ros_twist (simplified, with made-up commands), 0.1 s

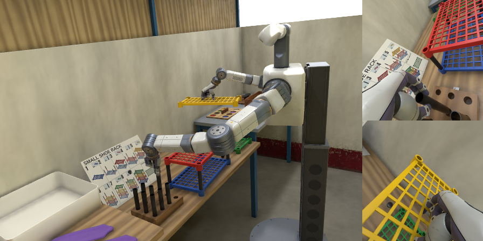R 550 -449 352, 0 1 -100, 100 2 0, 34, tips 15 11 124, 15 75 125, 6 45 63, -10 43 56, -22 42 51. L 622 352 202, 1 0 -100, -48 88 0, 14, tips 16 -33 124, 24 -62 125, 7 -60 125, -10 -40 63, -21 -39 57. Base. Camera 50 1474 848, 33 -89 -30, -94 -32 -10

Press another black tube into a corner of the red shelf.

right_twist: {linear: {x: 0.000, y: 0.000, z: 0.000}, angular: {x: 0.00, y: 0.00, z: 0.00}}
right_gripper: {position: 0.019}
right_thumb: {thumb_x: 0.000, thumb_y: 0.000, thumb_z: 0.000}
right_index: {index_x: 0.000, index_y: 0.000, index_z: 0.000}
right_middle: {middle_x: 0.000, middle_y: 0.000, middle_z: 0.000}
right_ring: {ring_x: 0.000, ring_y: 0.000, ring_z: 0.000}
right_little: {little_x: 0.000, little_y: 0.000, little_z: 0.000}
left_twist: {linear: {x: -0.015, y: -0.130, z: 0.204}, angular: {x: 0.00, y: 0.00, z: 0.00}}
left_gripper: {position: 0.000}
left_thumb: {thumb_x: 0.000, thumb_y: 0.000, thumb_z: 0.000}
left_index: {index_x: 0.000, index_y: 0.000, index_z: 0.000}
left_middle: {middle_x: -0.005, middle_y: 0.005, middle_z: -0.011}
left_ring: {ring_x: 0.000, ring_y: 0.000, ring_z: 0.000}
left_little: {little_x: 0.000, little_y: 0.000, little_z: 0.000}
cmd_vel: {linear: {x: 0.000, y: 0.000}, angular: {z: 0.00}}
